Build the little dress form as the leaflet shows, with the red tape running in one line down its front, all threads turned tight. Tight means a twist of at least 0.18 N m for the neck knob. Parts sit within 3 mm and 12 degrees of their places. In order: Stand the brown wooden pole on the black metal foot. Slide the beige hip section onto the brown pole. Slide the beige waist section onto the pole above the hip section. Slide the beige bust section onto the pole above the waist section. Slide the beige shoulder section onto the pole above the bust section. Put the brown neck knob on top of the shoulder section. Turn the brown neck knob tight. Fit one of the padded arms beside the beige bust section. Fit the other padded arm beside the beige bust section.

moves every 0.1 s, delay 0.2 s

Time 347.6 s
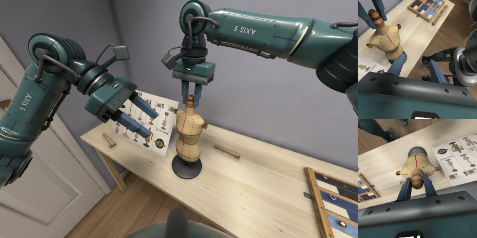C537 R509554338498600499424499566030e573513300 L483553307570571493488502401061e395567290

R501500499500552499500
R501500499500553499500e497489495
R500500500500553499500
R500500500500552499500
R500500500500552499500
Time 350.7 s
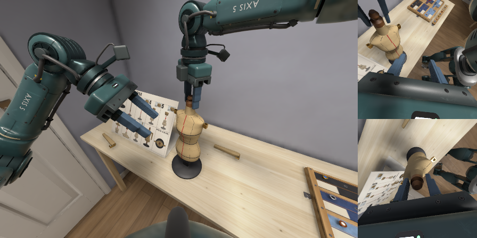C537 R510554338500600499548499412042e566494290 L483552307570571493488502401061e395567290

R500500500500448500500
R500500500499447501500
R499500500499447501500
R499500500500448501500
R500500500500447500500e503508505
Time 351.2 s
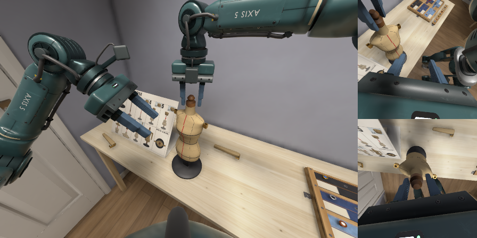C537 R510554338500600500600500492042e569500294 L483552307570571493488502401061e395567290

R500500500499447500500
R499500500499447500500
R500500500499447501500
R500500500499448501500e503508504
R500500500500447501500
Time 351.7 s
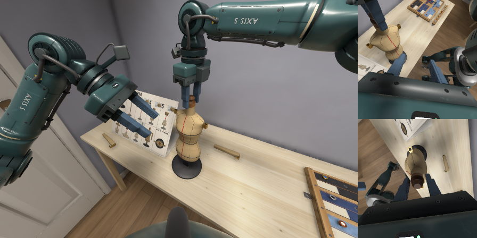C537 R509554338500600500562500578042e571506297 L483552307570571493488502401061e395567290

R499500500500447500500
R500500500499447500500
R500500500499447500500
R500500500500448501500e501506503
R499500500500448501500
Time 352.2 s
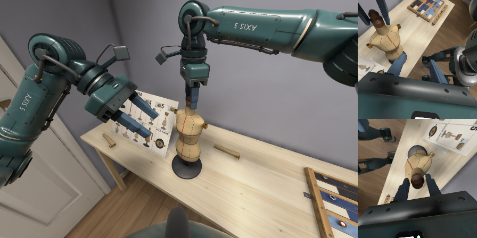C537 R509554338500600500469500595042e572511300 L483553307570571493488502401061e395567290

R500500500499447500500
R500500500499447500500
R499500500500447500500
R500500500500448500500
R500500500499447500500e498504502
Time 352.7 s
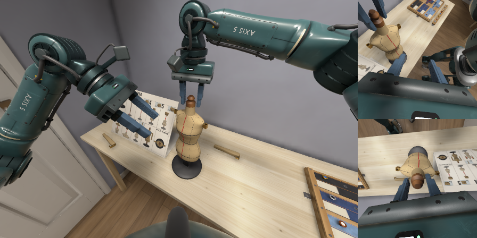C537 R509554338499600499404500528042e573516301 L483553307570571493488502401061e395567290

R500500500499451500500
R500500500500469500500
R500500500500489500500
R500500500500498500500
hold
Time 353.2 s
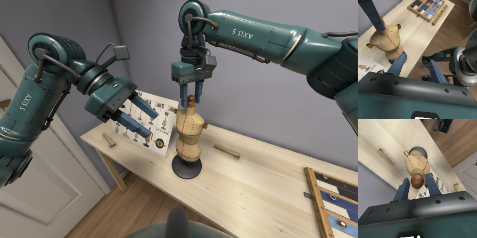C537 R509554338500600499416500446042e572518303 L483552307570571493488502401061e395567290

R500500500500500500496
R500500500
R500500500500500500462
hold
hold
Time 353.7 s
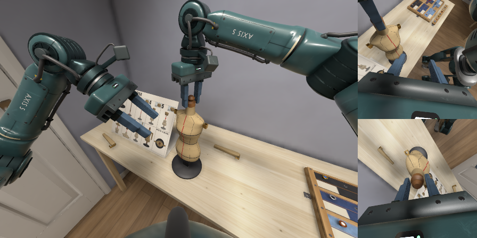C537 R510554338500600499417500445038e572518303 L483552307570571493488502401061e395567290

hold
R500500500500504500500
R500500500500523500500
R500501500501544500500
R500501500501554500500
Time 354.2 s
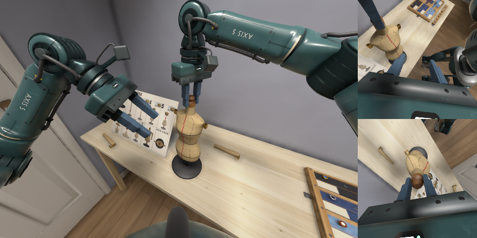C537 R509554338500600499416500446030e572518303 L483552307570571493488502401061e395567290

R500501500501556499500e500491496
R501501500500556499500
R501501500500555499500
R501501500500556499500
R500501500500556499500e498489496
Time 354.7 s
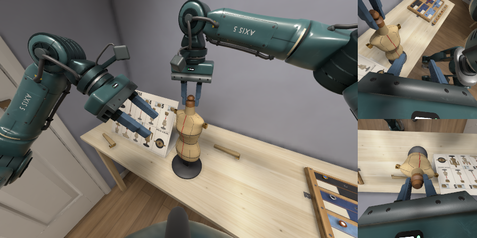C537 R509554338499600500407500536030e572515301 L483552307570571493488502401061e395567290

R500501500500555499500
R501501500500555499500
R501501500500556499500
R500501500500556499500
R500501500500556499500e496488494
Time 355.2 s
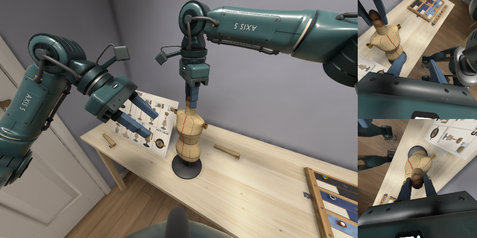C537 R510554338500600500483500599030e572510299 L483553307570571493488502401061e395567290

R501501500500556499500
R501501500501556498500
R501501500501555498500
R501501500501556498500
R501501500501556498500
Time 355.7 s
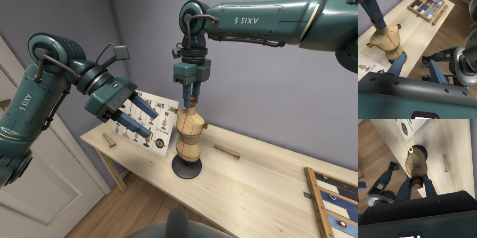C537 R509554338500600499577501564030e571505296 L483552307570571493488502401061e395567290

R501501500501556498500e494487492
R501501500501555498500
R501501500500556498500
R501501500500556498500
R501501500500556498500e490487491
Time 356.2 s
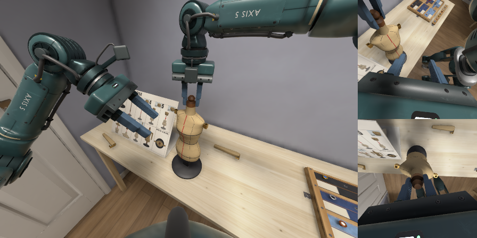C537 R509554338499600500594501466030e569499293 L483552307570571493488502401061e395567290

R501501500500557498500
R501501500500557499500
R501501500500552499500
R500501500500533499500
hold
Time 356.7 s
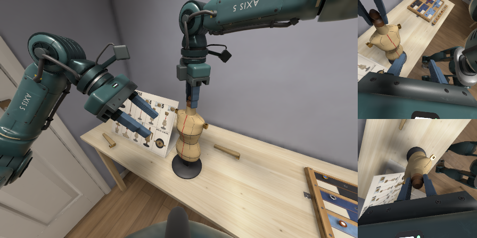C537 R510554338499600499519499402030e565492288 L483552307570571493488502401061e396567290

hold
hold
R501501500501504500500
R500501500501507500500
R500501500500505499500
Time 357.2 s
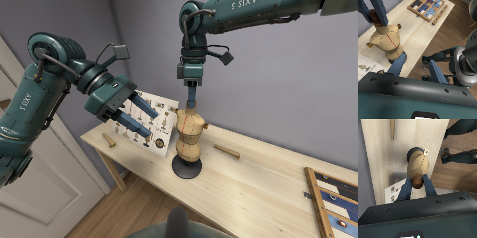C537 R509554338500600499490499401030e563491287 L483552307570571493488502401061e395567290

R500501501
hold
hold
R500501500501503500500
R500501500501506500500
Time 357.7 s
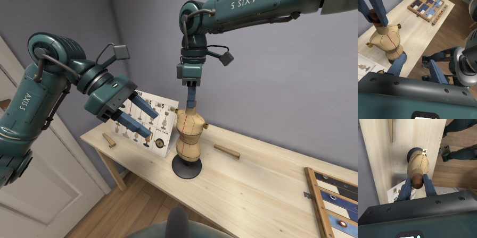C537 R509554338500600499482499402030e562490287 L483552307570571493488502401061e396566290

R500501500500505500500
hold
hold
R500501500500503500500
R500501500500506499500
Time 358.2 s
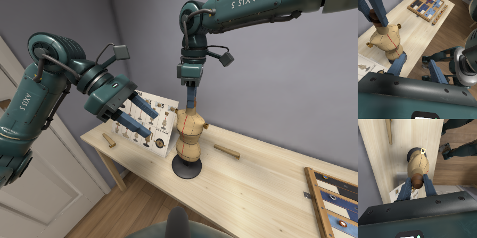C537 R509554338499600499475499403030e562490286 L483552307570571493488502401061e395567290

R500501500500505499500
hold
hold
R500501500501503500500
R500501500501506500500
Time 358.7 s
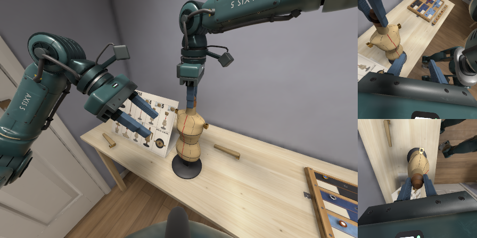C537 R510554338500600499468499405030e562490286 L483552307570571493488502401061e396567290

R500501501501505500500
hold
hold
hold
R500501500500503499500
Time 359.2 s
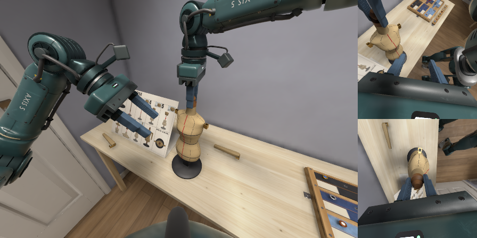C537 R510554338499600499462499408030e561489286 L483552307570571493488502401061e395567290

R500501500500506499500
R500501500501505500500
hold
hold
hold
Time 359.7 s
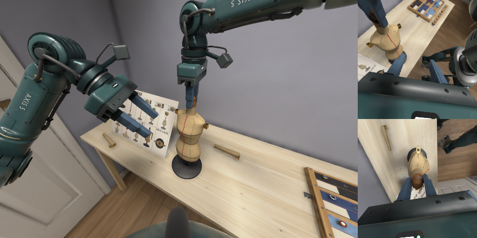C537 R510554338499600499456499410030e561489285 L483552307570571493488502401061e396567290

R500501501500503499500
R500501501500506499500
R500501500500505500500
hold
hold
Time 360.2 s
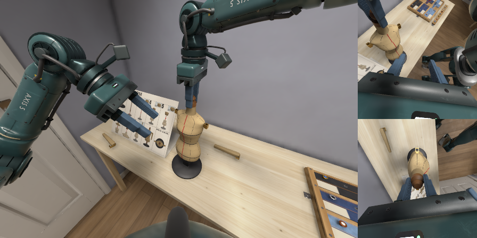C537 R509554338500600499450499413030e560489285 L483552307570571493488502401061e396567290

hold
hold
R500501501500503499500
R500501501500506499500
R500501500501505500500
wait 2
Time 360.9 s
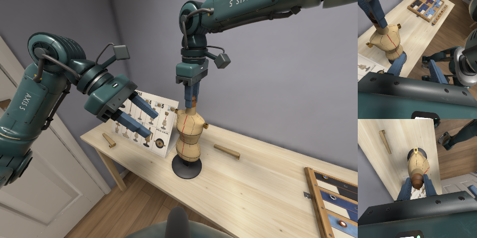C537 R509554338500600498446499416030e560488285 L483552307570571493488502401061e396567290

hold
R500501501500500499512
hold
hold
hold
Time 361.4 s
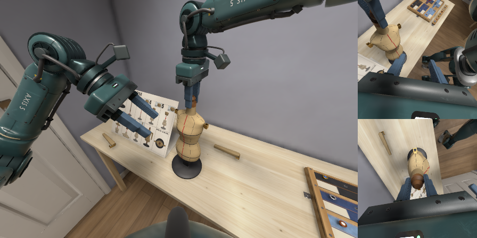C537 R510554338500600499444499417036e560488285 L483552307570571493488502401061e395566290

R500500500500496500500
R500500500500477501500
R500500500500458501500
R500500500500448501500e510508507
R499500500500447501500
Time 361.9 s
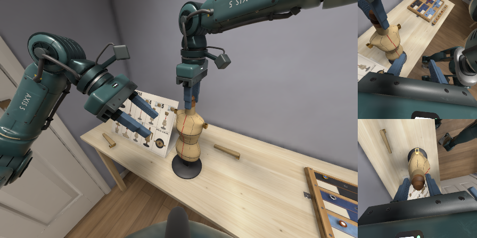C537 R509554338500600499456499410042e561489285 L483552307570571493488502401061e396566290

R499499500499447501500
R500500500499447501500
R500500501500448501500
R499500500500447501500
R499500500499447501500
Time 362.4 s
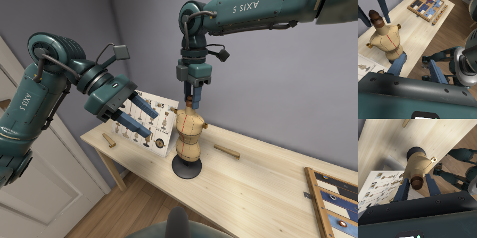C537 R510554338500600499549500413042e566495290 L483552307570571493488502401061e395566290

R500500500499447501500e506509506
R500500500500447501500
R500500499500451501500
R500500500500469501500
R500500500500489500500
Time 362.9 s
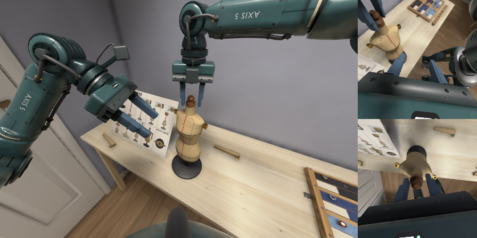C537 R509554338499600499600501493042e570501294 L483553307570571493488502401061e395567290

hold
hold
R500500500500500500496
hold
R499501500
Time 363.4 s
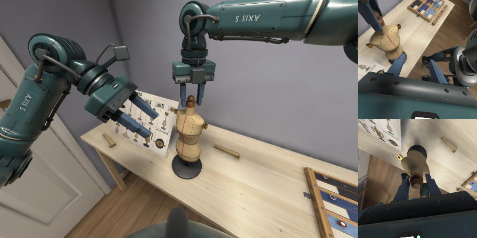C537 R510554338499600499598501521042e571502295 L483553307570571493488502401061e395567290

R500501500500501500462
R500501500
hold
hold
R500500500500503500500
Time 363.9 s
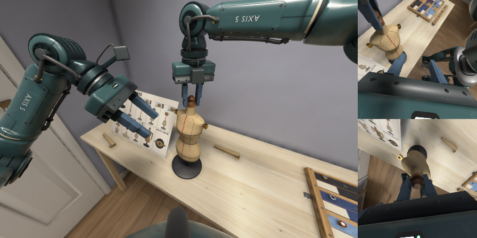C537 R509555338499600499598501521030e571503295 L483553307570571493488502401061e395567290

R500500500500522500500
R500500500500542500500
R500500500500552499500e494488492
R500500500500554499500
R501500500500553499500
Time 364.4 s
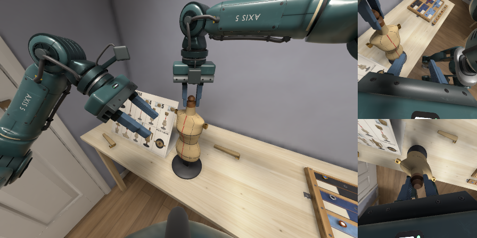C537 R509555338499600499599501489030e570501294 L483553307570571493488502401061e395567290

R502500500500554498500
R501501500500554498500
R501501500500553498500e488487491
R501501500499554498500
R501501500499550499500
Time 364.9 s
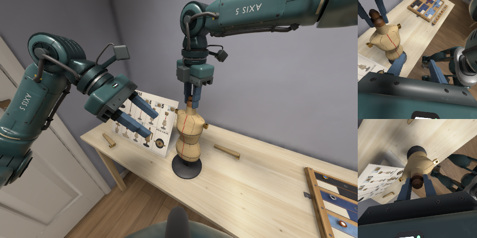C537 R509554338498600500545501411030e567495290 L483552307570571493488502401061e395567290

R501501500500532499500
R500500500500511499500
hold
hold
R501501500500504500500
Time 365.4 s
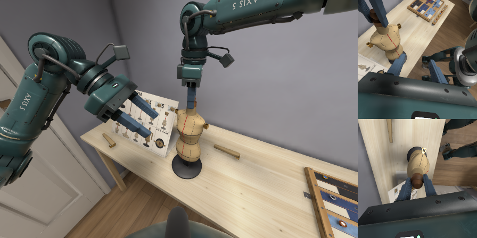C537 R509554338499600500478500402030e563490286 L483552307570571493488502401061e395567290

R501501500500507500500
R501500500500506499500
hold
R500500500500500500500
hold
